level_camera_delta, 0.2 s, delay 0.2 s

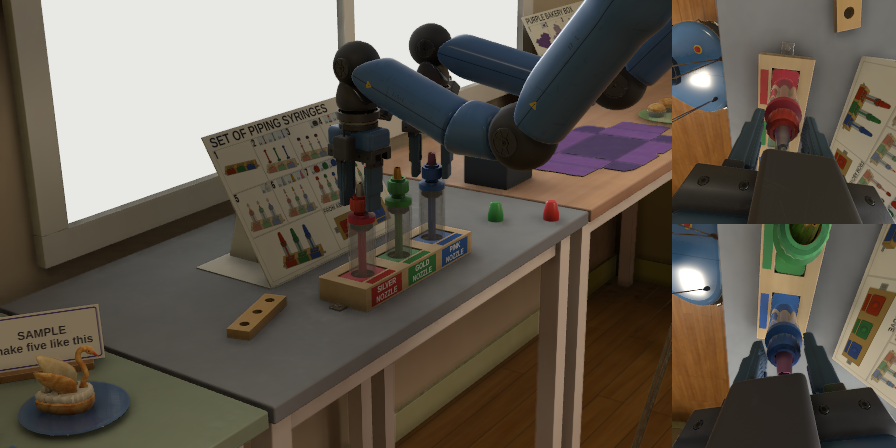R 154 528 1813, 0 100 -1, -94 0 33, 45. L 23 526 1643, 0 100 -1, -74 0 68, 45. Base. Camera 1554, -1 33 95, 100 3 0

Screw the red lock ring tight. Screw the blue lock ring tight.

R500500500500395501500 L500500499501396500500 B500500500
